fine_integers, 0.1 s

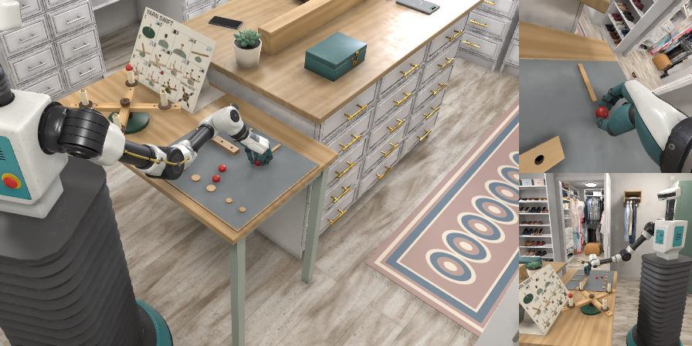R 532 -497 824, 0 0 -100, 18 -98 0, 20, tips 15 29 124, 24 64 126, 6 65 125, -10 40 62, -21 40 56. Base. Camera -847 -772 2088, 71 14 -69, 21 -98 2
53158,-49749,82430,31266,2902,64,2043,1493,2910,12423,2402,6448,12602,624,6459,12492,-990,4043,6219,-2089,3962,5641,0,0,0

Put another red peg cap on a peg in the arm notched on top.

53158,-49749,82400,31269,2902,61,556,1689,4633,11942,2228,5384,12302,621,5665,12197,-990,4043,5923,-2070,4007,5506,1,7,-2
